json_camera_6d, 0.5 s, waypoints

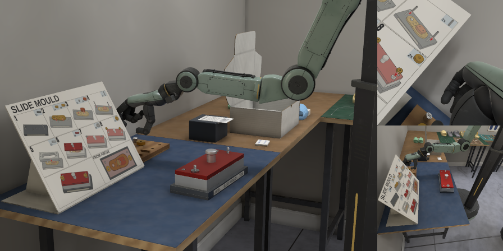R -192 16 1809, -33 90 29, -90 -39 19, 19, tips 22 30 129, 23 83 130, 8 52 89, -14 49 80. Base. Camera 545, 0 -97 -24
{"arm": {"position": [-0.192, 0.016, 1.809], "rotation": [-0.280, 0.196, -0.940, -0.901, -0.391, 0.187], "gripper": 0.019, "thumb": [0.022, 0.030, 0.129], "index": [0.023, 0.083, 0.130], "middle": [0.008, 0.052, 0.089], "ring": [-0.014, 0.049, 0.080]}, "base": [0.000, 0.000, 0.000]}

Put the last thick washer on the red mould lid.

{"arm": {"position": [-0.229, 0.042, 1.876], "rotation": [-0.317, 0.226, -0.921, -0.948, -0.112, 0.299], "gripper": 0.019, "thumb": [0.022, 0.029, 0.129], "index": [0.023, 0.083, 0.130], "middle": [0.008, 0.052, 0.089], "ring": [-0.014, 0.049, 0.080]}, "base": [0.000, 0.000, 0.000]}
